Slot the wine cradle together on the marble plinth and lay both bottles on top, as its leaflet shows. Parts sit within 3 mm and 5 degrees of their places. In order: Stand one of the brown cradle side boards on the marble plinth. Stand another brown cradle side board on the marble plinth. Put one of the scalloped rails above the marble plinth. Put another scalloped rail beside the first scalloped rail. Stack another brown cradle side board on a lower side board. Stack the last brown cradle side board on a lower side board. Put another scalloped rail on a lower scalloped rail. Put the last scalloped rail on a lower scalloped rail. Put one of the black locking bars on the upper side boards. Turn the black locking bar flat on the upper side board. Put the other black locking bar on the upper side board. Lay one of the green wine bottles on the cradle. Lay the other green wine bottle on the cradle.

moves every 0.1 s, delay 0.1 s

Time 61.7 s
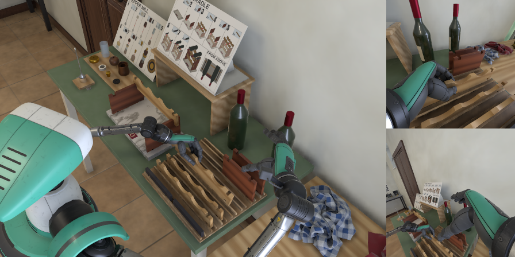C545 R537691422447553567554460574096t515488623i521606624m504606625r487607622l472604602e502738342 L497780489539577450414512450007t517465623i521441624m504445625r488449621l473445610e376769511

L470460528499501499500
L466465532499500499500
L464470535498500499500e464475511
L462475537498501499500
L461478538
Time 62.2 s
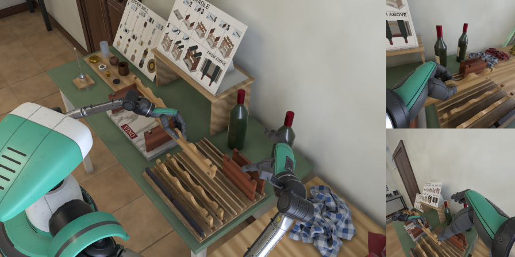C545 R537691422447553567554460574096t515488623i521606624m504606625r487607622l472604602e502738342 L481761505540576448414512450007t516465624i521441624m504445625r488448621l473445610e362757518

L460482538499501499500
L459484539
L459487541498501499500
L459490541498501499500
L458493541
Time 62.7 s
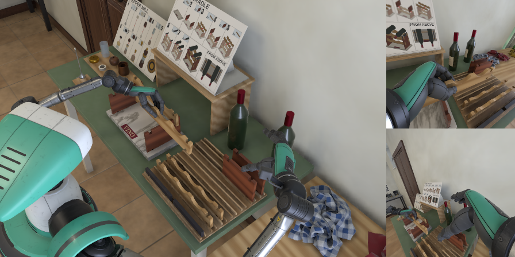C545 R537691422447553567554460574096t515488623i521606624m504606625r487607622l472604602e502738341 L463753523541574447414513451007t516465624i521441624m504445625r488448621l473445610e342745519

L458495541499500499500
L458497541499501499500
L458500541499501499500
L459505540498501499500t498486495i500507498r499500500e493505495
L460510538498500499500e497508497
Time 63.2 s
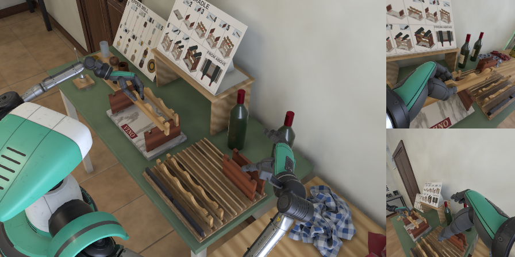C545 R537691422448553567554460574096t515488623i521606624m504606625r487607622l472604602e502738341 L439751547542572445414514452007t516465624i521441624m504445625r488449621l473445610e330737516

L467515532
L475518524
L486517513
L494513505
L499508501
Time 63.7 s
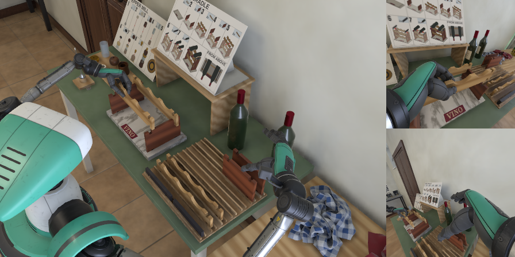C545 R537690422448553567554460574096t515488623i521606624m504606625r487607622l472604602e502738341 L427759559543571444414514451007t516465624i521441625m504445625r487448621l473445610e330741514

hold
hold
hold
hold
L498510502497502496500
L497521503495502494500
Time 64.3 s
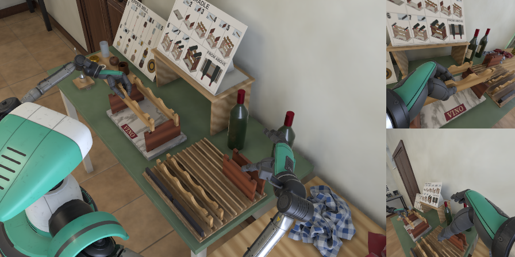C545 R537691422448553567554460574096t515488623i521606624m504606625r487607622l472604602e502738341 L426761559543571444414514452007t516465624i521441625m504445625r487448621l473445610e330742514

L499523502496502495500t497486495
L500516501
L500510500500500500500
L500508499
L500505499
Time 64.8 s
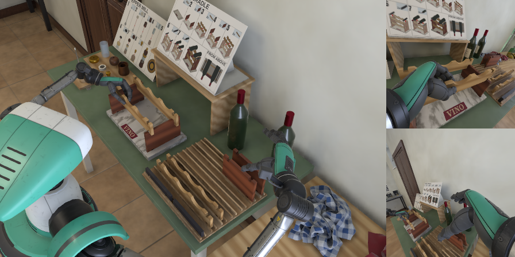C545 R537691422448553567554460574096t515488623i521606624m504606625r487607622l472604602e502738342 L426770560545566440413516453007t515465624i521441625m504445625r487448621l473445610e332749513

L500504500
L499503500
L498502500
L499503500
L500504500
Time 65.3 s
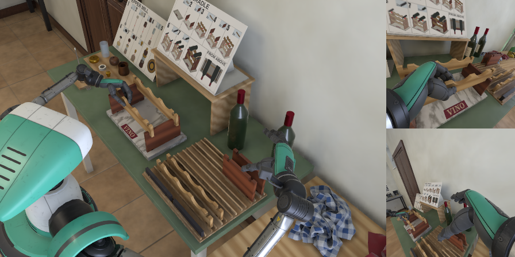C545 R537691422448553567554460574096t515488623i521606624m504606625r487607622l472604602e502738341 L426772560545566440413516453007t515465624i521441625m504445625r487448621l473445610e332750513

L501505500
L501505500
L500505500e500499500
L500504500
hold
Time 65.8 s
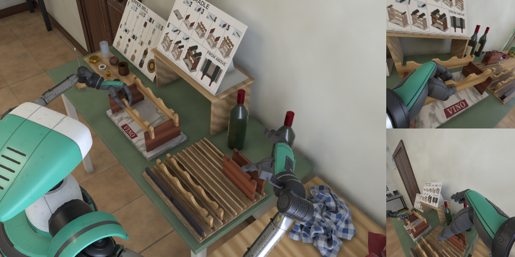C545 R537690422448553567554460574096t515488623i521606624m504606625r487607622l472604602e502738341 L426775560545566440413516453007t515465624i521441625m504445625r487448621l473445610e333751512

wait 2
Lt498490496i499505498m501504498
L500501500t499496499i500502499m500501499
L500500500t500501500i500499500m500499500r500499500l500499500
Lt500501500i500498500m500499500r500498500l500498500
L500499500t500502500i500498500m500498500r500497500l500497500
L500498500t499500500i500499500m500499500r500499500l500499500
L498493503t500503500i500497500m500497500r500497500l500497500
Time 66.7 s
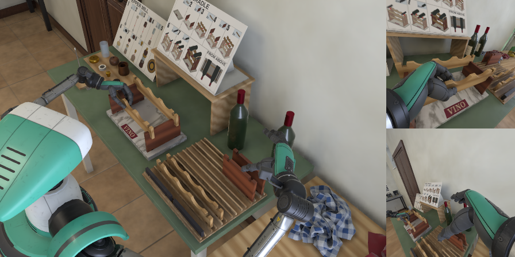C545 R537691422448553567554460574096t515488623i521606624m504606625r487607622l472604602e502738341 L426775560545566440413516453011t516468624i521439624m504443625r487446621l473443610e333751513

L495488506t500505500i500494501m500490500r500489500l500494500
L492482509t500505500i500495501m500491500l499489500
L492476511r500491500l500490500
L500470506
L511466498
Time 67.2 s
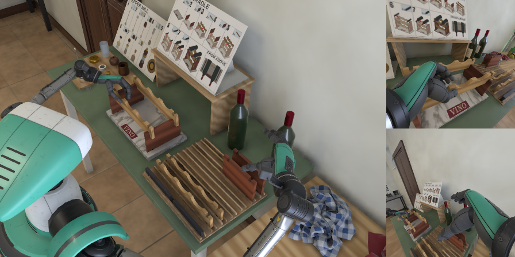C545 R537690422448553567554460574096t515488623i521606624m504606625r487607622l472604602e502738341 L424767564545566440413516453024t515473624i521434625m504434625r487435621l472433610e334748514

L526469487499500499500
L537475479
L544482474499500499500e510500505
L546487472499500499500
L546491471
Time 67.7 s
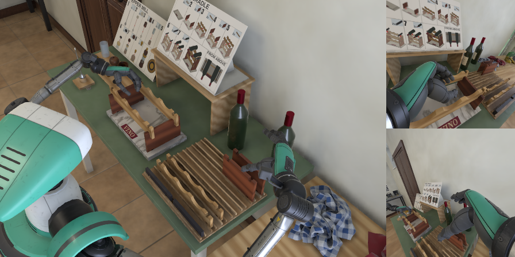C545 R537691422448553567554460574096t515488623i521606624m504606625r487607622l472604602e502738341 L438753556545565439413516453025t515473624i521434625m504433625r487433621l472430610e338745517

L547493471499499499500
L547495471499499498500
L547497470499500498500
L547498470499500499500
L547499470499499499500
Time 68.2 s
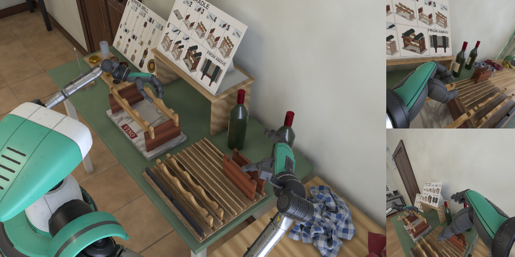C545 R537691422448553567554460574096t515488623i521606624m504606625r487607622l472604602e502738341 L462750541546563438413517453025t515473624i521434625m504433625r487433621l472430610e349750520

L547501470499499499500
L547502470499500499500
L547502470499500499500e534505500
L547503470499499499500
L547505469499499499500
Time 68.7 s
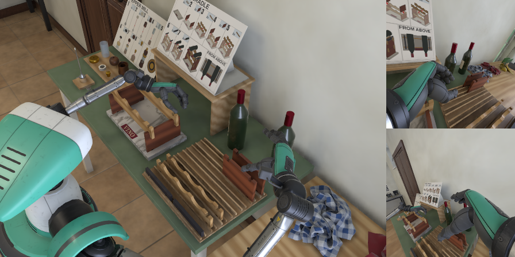C545 R537691422448553567554460574096t515488623i521606624m504606625r487607622l472604602e502738341 L487750525546561436413517453025t515473624i521434625m504433625r487433621l472430610e367754520

L547505469
L547506469499499499500
L546507470499499499500
L546508470
L546509470499499499500
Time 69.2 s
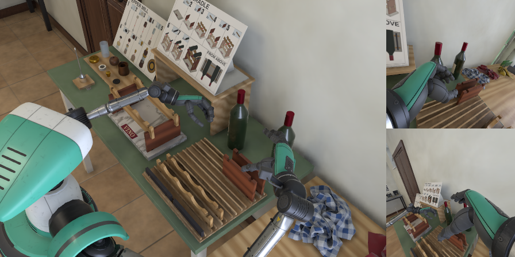C545 R537691422448553567554460574096t515488623i521606624m504606625r487607622l472604602e502738342 L511752508547560435414517452025t515473624i521434625m504433625r487433621l472430610e387756516

L547511469
L546512470499499499500
L544515471
L542517472e535494475
L534519477499500499500e528495477
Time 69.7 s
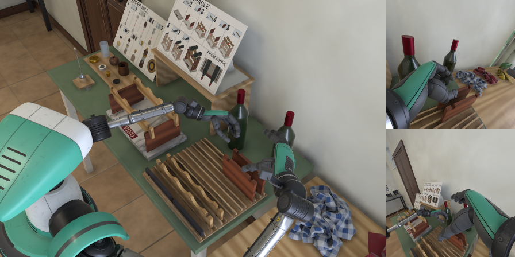C545 R537691422448553567554460574096t515488623i521606624m504606625r487607622l472604602e502738342 L532757494548558434414517452025t515473624i521434625m504433625r487433621l472430610e408756505

L525520483
L513518492
L505513497
L500507500
L500503500500499500500
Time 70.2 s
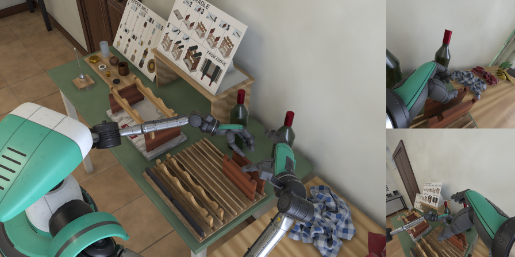C545 R537691422448553567554460574096t515488623i521606624m504606625r487607622l472604602e502738341 L546766485548557434414517452025t515473624i521434625m504433625r487433621l472430610e417755497

hold
hold
hold
hold
L500504501501500499500
L500510503502500499500t500499500i500501500l500501500
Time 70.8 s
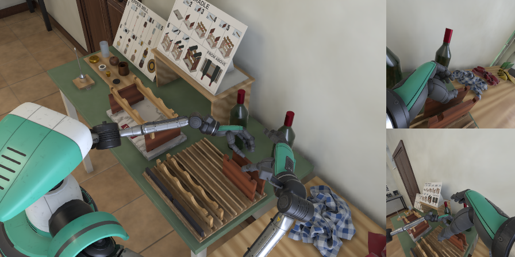C545 R537691422448553567554460574096t515488623i521606624m504606625r487607622l472604602e502738341 L546767485549557434414518451025t515473624i521434625m504433625r487433621l472430610e417755496

L500519503m500501500
L500525501m500499500r500501500l500502500
L500528500t500495499i500502499m500501500
L499525500t500498500i500501500m500502500r500502500l500502500
L499519500t500498500i500501500m500501500
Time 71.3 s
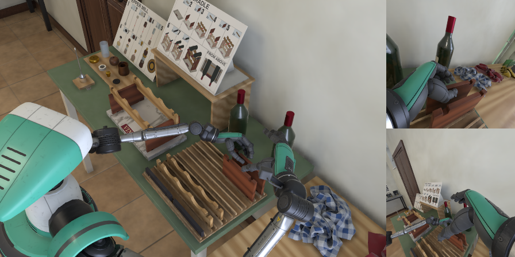C545 R537691422448553567554460574096t515488623i521606624m504606625r487607622l472604602e502738341 L546777486549558435414519452023t515472624i521435625m504433625r487434621l472432610e418759494

L500512500t500494498i500504499m500502499
L500505500t500501500i500501500m500501500
Li500499501
Li500498501
Lt500500501i500502500m500502500r500502500l500504500
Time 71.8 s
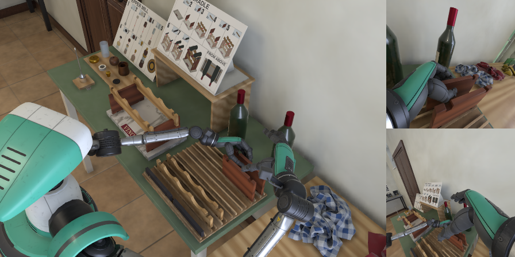C545 R537691422448553567554460574096t515488623i521606624m504606625r487607622l472604602e502738341 L546783486550558435414519452019t515470624i521436626m504436625r487435621l472433610e418760492

Lt500497500i500506499m500505500r500505500l500506500
Lt500496500i500506500l500506500
Lt500496500i500505500m500505500r500505500l500506500
Lt500496500i500502500m500505500r500505500l500506500
Lt500501500i500499500m500505500r500505500l500506500
